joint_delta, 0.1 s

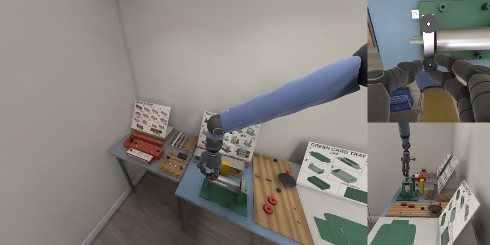R joints 112 6 -125 116 -51 7 -69, 583 84 175, -1 0 -100, -8 -100 0, 12, tips 0 -20 176, 15 18 177, -15 11 178. Torso joints 793. Base. Camera 138 34 828, 75 35 -56, 42 -91 0

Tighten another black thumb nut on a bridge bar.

R483512523497469493736488t500511496i500493497m500490495
